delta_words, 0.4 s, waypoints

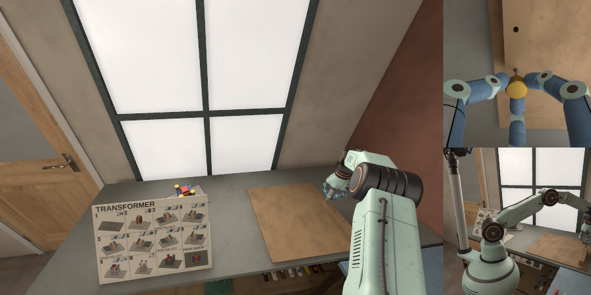R 576 641 524, 1 100 -1, -93 1 38, 19, tips 0 -18 146, 15 9 146, -15 9 146. Base. Camera 734, 0 53 84, 100 0 0

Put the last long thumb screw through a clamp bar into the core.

R up 100 close 15t500517492i480488488m520488487
